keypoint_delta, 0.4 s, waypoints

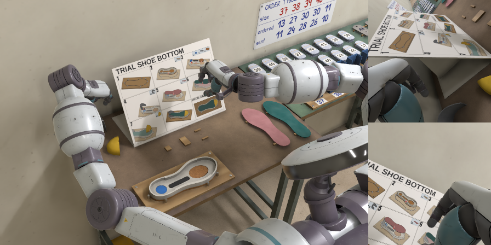R 108 1036 1354, -34 85 40, -33 -50 80, 19, tips 21 30 153, 23 86 155, 8 54 92. L -292 1123 1321, -22 93 30, -78 2 -63, 51, tips 22 -9 153, 21 -107 155, 8 -55 93. Base. Camera 1249, 2 67 74, 100 -3 0

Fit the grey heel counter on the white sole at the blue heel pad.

R500499499501503496498498504t500500500i500500500m500500500 L499523500490496511501496511t500500500i500500500m500500500 B500500500
